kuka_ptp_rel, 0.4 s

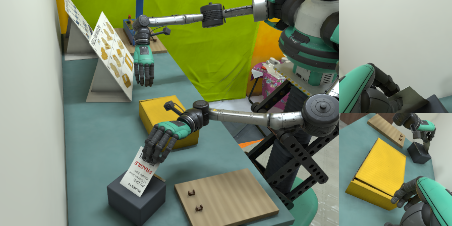R joints 77 27 -63 45 102 -79 -73, 619 -165 126, 0 3 -100, 11 99 3, 36, tips 14 22 125, 21 72 126, 4 72 125, -13 73 122, -27 75 109. L joints 59 30 -68 69 -31 -69 98, 725 282 140, 65 43 -62, -52 -34 -78, 0, tips 15 -42 123, 21 -54 125, 4 -55 125, -13 -53 121, -28 -53 109. Torso joints 283. Base. Camera 866 865 689, -26 -79 -56, -96 29 4

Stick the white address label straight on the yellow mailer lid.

R: PTP_REL {A1 -0.04, A2 -0.03, A3 -0.01, A4 -0.08, A5 0.00, A6 0.02, A7 -0.07}
L: PTP_REL {A1 3.74, A2 0.57, A3 1.94, A4 -0.61, A5 3.35, A6 2.15, A7 -4.55}
L: SET_thumb({thumb_x 0.0, thumb_y -1.2, thumb_z -0.6})
L: SET_index({index_x 0.1, index_y 1.0, index_z 0.0})
L: SET_middle({middle_x 0.0, middle_y 1.0, middle_z -1.0})
L: SET_little({little_x 0.0, little_y 1.3, little_z 0.0})
